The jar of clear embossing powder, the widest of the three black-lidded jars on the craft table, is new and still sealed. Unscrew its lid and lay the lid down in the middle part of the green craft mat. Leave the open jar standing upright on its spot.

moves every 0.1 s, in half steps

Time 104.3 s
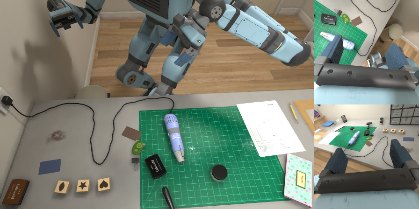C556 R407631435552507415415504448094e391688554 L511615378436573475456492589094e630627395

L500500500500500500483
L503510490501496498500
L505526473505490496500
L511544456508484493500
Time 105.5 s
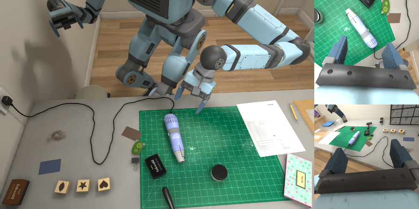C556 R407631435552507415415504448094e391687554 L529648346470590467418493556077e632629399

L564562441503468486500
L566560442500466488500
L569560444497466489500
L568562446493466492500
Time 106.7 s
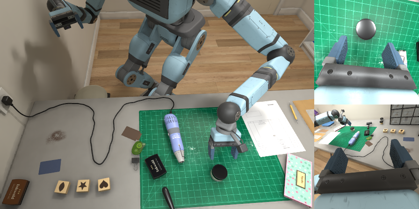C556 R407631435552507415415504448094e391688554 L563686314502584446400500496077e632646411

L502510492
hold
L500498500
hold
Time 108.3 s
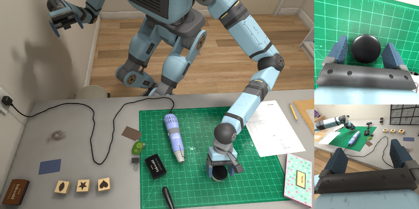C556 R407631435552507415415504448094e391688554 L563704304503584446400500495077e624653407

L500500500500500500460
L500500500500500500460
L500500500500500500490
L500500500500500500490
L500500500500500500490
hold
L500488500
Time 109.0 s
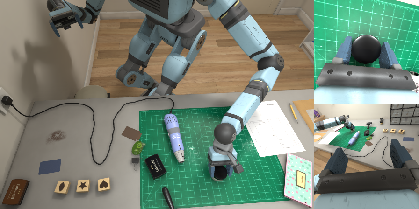C556 R407631435552507415415504448094e391688554 L563704304503584446400500495059e624654407

L500470500
R503506495498498499500 L499450502
R510514485494494499500 L499432502
R516522475491490500500 L487418507500502500500
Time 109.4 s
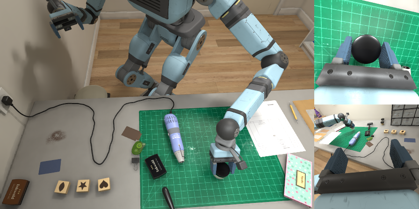C556 R408633433554505416416503446094e392688553 L563693304503584446400500495059e627649406

R517528468489488499500 L471412516500506500500
R518530467489488499500 L450422530500508500500e506466481
R518532467489488499500 L431442542500508500500
R518530467488486498500 L419462549500510500500
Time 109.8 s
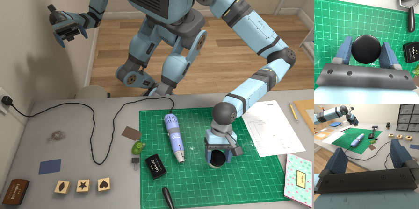C556 R413639426562498421421499438094e398691547 L553677310500584445400500500059e628643402

R516530466488486498500 L412472552500510500500
R517530464489486499500 L410478553502510501500
R517530464492486498500 L409480555502512501500
R515528465492486498500 L410480556500512500500
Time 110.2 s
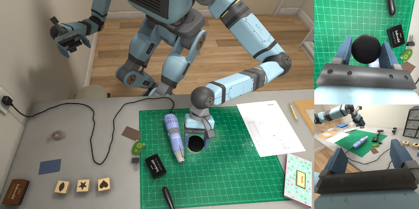C556 R417646418570490429429495430094e403693540 L533671322496584446400500508059e621645396

R515528465489486499500 L410480556500512500500
R516528463490486497500 L409480555502512501500
R514528462492486498500 L410480553500512500500
R514528462492486498500 L411478554499512502500
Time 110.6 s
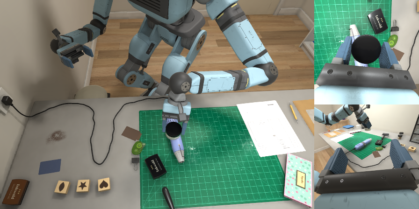C556 R420652410577484439437491423094e407693530 L513667334492584446401501517059e609653390

R514526462493486496500 L410478556499512502500
R516524463494486494500 L410480556502512501500e425522471
R514524462496488495500 L409480555502512501500e431492456
R515524460496488495500 L411478554500510500500e436470447
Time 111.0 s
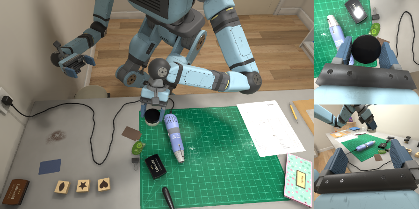C556 R423657402583478448445489417094e411691520 L493662346486584447403500525059e593656383

R516522458497486494500 L411478554500510500500e432464445
R516520458498486492500 L411480554502512501500e426462448
R518520459499488493500 L411480554502510501500e421462452
R519518460500488491500 L411480554502510501500e416458457
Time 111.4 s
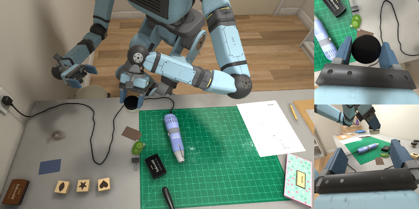C556 R427662393586472457453490412094e413687509 L473658358483584448405500532059e576649371

R522514460500488491500 L414480553502510501500e415452460
R525514459503490490500 L423482549502508501500e419458469
R528510461504490489500 L431484542e426466478
R532506463505490487500 L445488534500502500500e439466483
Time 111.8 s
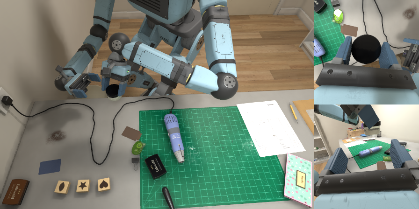C556 R432665384587466465461495408094e417681497 L456654368480584450407500538059e558640364

R534504464504492489500 L458490527500502500500e453466486
R535498469502494492500 L473492517e471476491
R537488479502498496500 Le489490496
R542482482 L499500502
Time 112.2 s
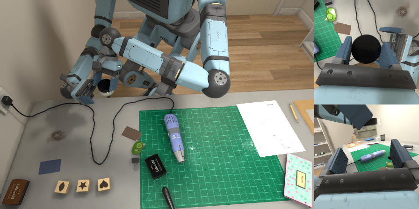C556 R440665378586461468465500406094e422677490 L450652372479584450408500538059e551634362

R548478483
R546478482
R538482484e505494491
R532484488e497494494
